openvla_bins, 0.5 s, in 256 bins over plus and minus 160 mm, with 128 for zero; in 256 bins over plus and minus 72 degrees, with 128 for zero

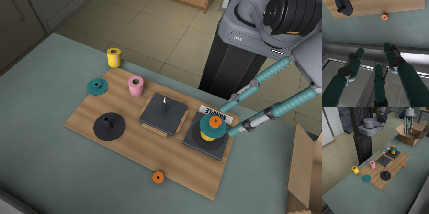R 145 26 392, -61 53 59, 79 31 54, 46. Camera 687, 3 -52 -85

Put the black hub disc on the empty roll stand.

91 117 153 83 165 165 91
